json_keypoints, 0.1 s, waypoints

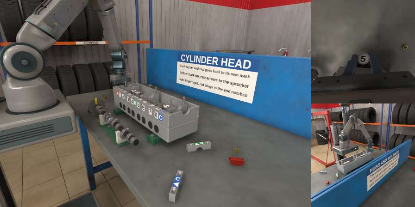R 474 170 858, 1 0 -100, 98 19 1, 31. Base. Camera 84 -740 1156, 53 77 -34, 82 -57 -1
{"arm": {"points": [472.8, 170.1, 977.6, 448.8, 165.1, 857.3, 499.2, 174.6, 857.8]}, "base": [0.0, 0.0, 0.000]}

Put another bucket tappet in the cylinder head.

{"arm": {"points": [472.7, 169.2, 1008.3, 453.3, 166.4, 888.1, 494.0, 173.7, 888.5]}, "base": [0.1, 0.0, 0.000]}
